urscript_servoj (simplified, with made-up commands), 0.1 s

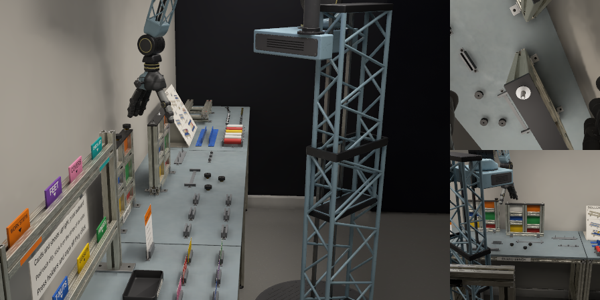R joints -48 56 -10 104 22 20 8, 550 412 1115, 2 0 -100, 97 23 2, 152, tips 0 -92 176, 30 91 178, 0 89 178, -30 90 181. Torso joints 926. Base. Camera -1246 1717 1621, 70 -66 -28, -69 -73 1
servoj([-0.8358, 0.9842, -0.1691, 1.8183, 0.3835, 0.3524, 0.1459])
rq_move(0)
set_thumb([0.000, -0.092, 0.176])
set_index([0.030, 0.091, 0.178])
set_middle([0.000, 0.089, 0.178])
set_ring([-0.030, 0.090, 0.181])
set_torso([0.926])
set_base([0.000, 0.000, 0.0000])

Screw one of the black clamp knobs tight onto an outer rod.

servoj([-0.8215, 0.9589, -0.1560, 1.8754, 0.3833, 0.3170, 0.1319])
rq_move(18)
set_thumb([0.000, -0.083, 0.176])
set_index([0.030, 0.082, 0.178])
set_middle([0.000, 0.080, 0.178])
set_ring([-0.030, 0.082, 0.179])
set_base([0.000, 0.000, -0.0002])
